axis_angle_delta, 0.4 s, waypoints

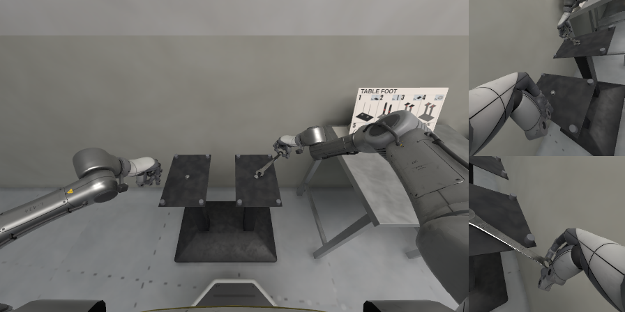R 771 -251 706, 3 4 -100, 73 68 5, 8, tips 17 34 122, 19 68 123, 7 48 68, -11 47 60. L 504 300 837, 0 0 -100, -82 57 0, 0, tips 22 -47 87, 19 -51 134, 6 -47 80, -11 -43 72. Base. Head 0 48. Camera 134 1 1402, 67 0 -75, 0 -100 0

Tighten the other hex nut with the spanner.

right position: -7.5 -5.9 0.7; rotation: -0.01 0.00 -1.00 25.9; gripper: 0.0; thumb: -0.1 1.8 -0.6; index: 0.2 -1.8 -0.9; middle: 0.0 0.0 0.0; ring: 0.0 0.0 0.0
left position: 0.0 0.0 0.0; thumb: 0.0 0.0 0.0; index: -0.1 0.0 0.0; middle: 0.0 0.0 0.1; ring: 0.0 0.1 0.1
base: 0.0 0.0 0.0
head: -0.2 -0.1
